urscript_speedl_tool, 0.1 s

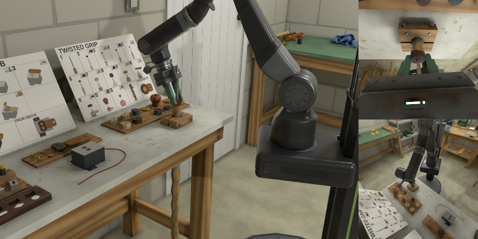R 0 506 1446, 36 91 -21, 51 0 86, 37. Base. Camera 600, 1 37 93, 100 -2 0

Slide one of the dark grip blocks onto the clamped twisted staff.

speedl(in_tool([0.000, 0.000, 0.000, 0.00, 0.00, 0.00]), a=5)
rq_move(140)
set_base([0.000, 0.000, 0.00])
